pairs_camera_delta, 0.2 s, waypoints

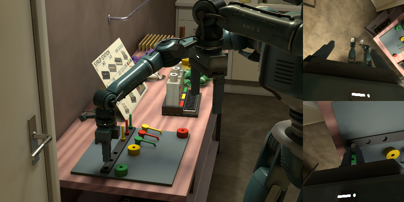R -151 189 1669, -1 92 39, 17 -38 91, 13. L 128 -5 1165, 0 92 39, -33 -37 87, 110. Base. Camera 884, 0 -92 -39

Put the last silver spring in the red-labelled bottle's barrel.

R: position x=+33 y=-63 z=+48 rotation rx=+0.0 ry=+0.1 rz=+0.0 grip=-6 | L: position x=+1 y=+0 z=+1 | base forward=+0 left=+0 turn_left=+0.0
